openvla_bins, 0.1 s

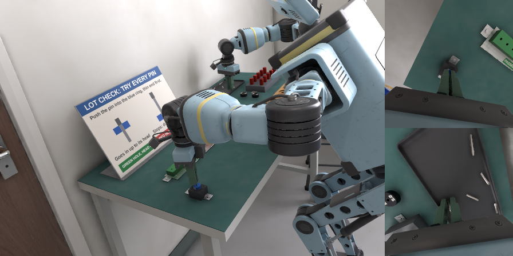R 195 -210 1634, 16 88 44, -66 -24 71, 9. L 3 144 895, 17 88 44, 23 -47 85, 3. Base. Camera 575, -16 -89 -44

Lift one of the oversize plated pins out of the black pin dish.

128 128 128 128 128 128 0 129 130 130 128 128 128 1 128 128 128
